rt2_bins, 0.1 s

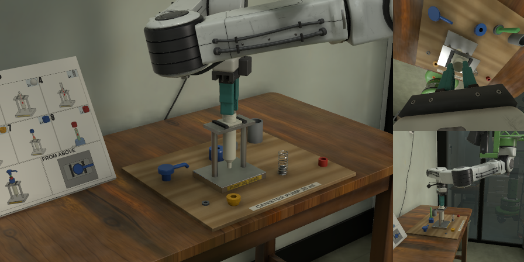R 743 47 181, 0 0 -100, 59 -80 0, 22. Base. Camera -343 849 663, 78 -51 -37, -55 -83 -1

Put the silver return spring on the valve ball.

0 128 128 128 128 128 128 195 128 128 128
